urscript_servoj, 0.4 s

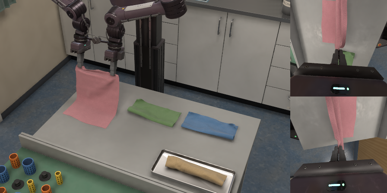R joints 85 41 -104 118 -73 -25 74, 430 -134 1039, 26 0 -97, 97 0 26, 2. L joints 92 23 -110 111 -71 -20 87, 429 50 1040, 26 0 -97, -97 1 -26, 2. Torso joints 906. Base. Camera 1716 819 2069, -71 -33 -62, -41 91 -1
servoj([1.4919, 0.7228, -1.8083, 2.0535, -1.2672, -0.4396, 1.2923]) # right
rq_move(250) # right
servoj([1.5990, 0.3931, -1.9121, 1.9417, -1.2360, -0.3572, 1.5189]) # left
rq_move(250) # left
set_torso([0.906])
set_base([0.000, 0.000, 0.0000])

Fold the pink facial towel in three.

servoj([1.4245, 0.7199, -1.8452, 2.0628, -1.2364, -0.4788, 1.2786]) # right
rq_move(255) # right
servoj([1.5328, 0.3834, -1.9467, 1.9501, -1.2101, -0.3928, 1.5155]) # left
rq_move(249) # left
set_base([0.000, 0.000, -0.0003])
